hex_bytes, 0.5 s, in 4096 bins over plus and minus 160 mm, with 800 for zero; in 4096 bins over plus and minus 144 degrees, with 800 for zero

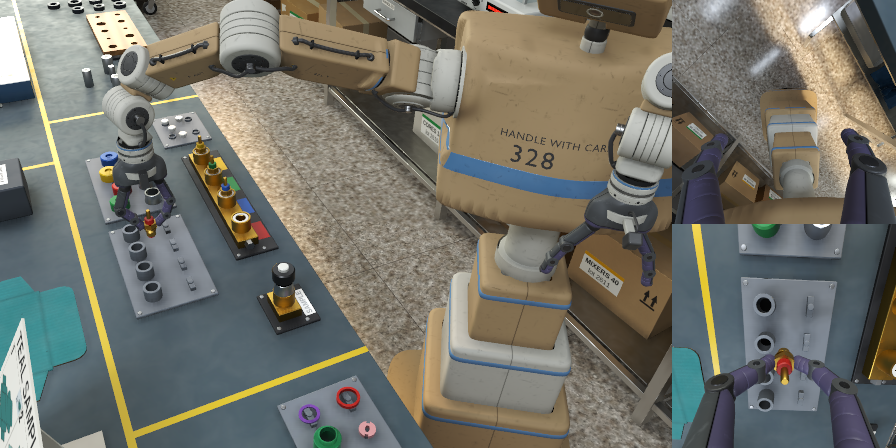R -326 749 925, 0 100 0, 90 0 44, 16, tips 0 -17 145, 0 16 146. L 420 635 693, 0 100 0, -99 0 15, 126, tips 0 75 146, 0 -74 147. Base. Camera 828, 2 63 78, 100 -4 0

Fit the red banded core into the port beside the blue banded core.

74FC0F71C8027FF499FC98008008008008008007FE7FC7FF800800800000800800800800800800800800800
